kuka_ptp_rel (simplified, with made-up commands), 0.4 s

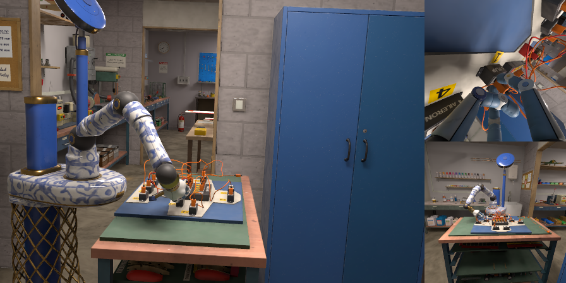R joints 20 54 -1 86 46 81 -152, 514 18 72, -16 81 -57, -19 54 82, 22, tips 0 29 102, 12 5 147, -15 5 147. Torso joints 573. Base. Camera 1186 -1442 555, -34 93 -15, 93 35 4

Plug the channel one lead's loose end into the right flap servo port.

PTP_REL {A1 0.00, A2 -0.47, A3 0.09, A4 0.16, A5 -0.05, A6 0.15, A7 0.27}
GRIP(6.7)
SET_thumb({thumb_x 0.0, thumb_y 0.4, thumb_z 1.2})
SET_index({index_x -0.4, index_y 1.3, index_z 0.7})
